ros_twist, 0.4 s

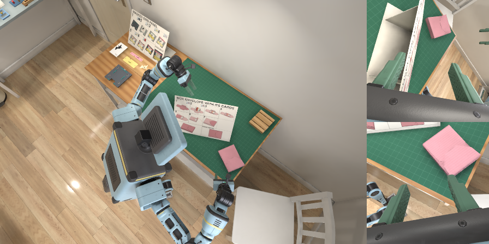R 473 -285 1020, 29 61 -74, 91 -42 1, 60. L 505 238 1173, 28 -67 -69, -51 -71 48, 68. Base. Camera 245 -462 2399, 9 39 -91, 93 -37 -6

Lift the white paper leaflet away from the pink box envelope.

right_twist: {linear: {x: 0.000, y: 0.000, z: 0.000}, angular: {x: 0.00, y: 0.00, z: 0.00}}
right_gripper: {position: 0.060}
left_twist: {linear: {x: -0.022, y: 0.013, z: 0.016}, angular: {x: 0.00, y: 0.00, z: 0.00}}
left_gripper: {position: 0.068}
cmd_vel: {linear: {x: 0.000, y: 0.000}, angular: {z: 0.000}}
